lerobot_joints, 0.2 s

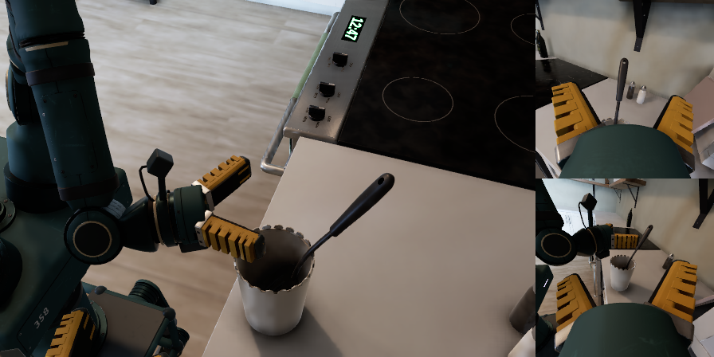R joints 31 10 3 117 66 83 29, 462 -225 280, 28 96 -7, 92 -25 30, 87. L joints -55 38 -12 121 70 -89 144, 522 -9 269, 88 47 7, 47 -88 1, 87. Torso joints 100. Camera 678 -423 798, -22 64 -74, 95 33 0
{"right_j1.pos": 30.6, "right_j2.pos": 9.9, "right_j3.pos": 3.3, "right_j4.pos": 116.8, "right_j5.pos": 65.5, "right_j6.pos": 83.0, "right_j7.pos": 29.2, "right_grip.pos": 100, "left_j1.pos": -54.7, "left_j2.pos": 37.7, "left_j3.pos": -11.9, "left_j4.pos": 121.4, "left_j5.pos": 69.9, "left_j6.pos": -89.1, "left_j7.pos": 144.5, "left_grip.pos": 100, "t1.pos": 100.1}

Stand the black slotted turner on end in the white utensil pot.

{"done": true}
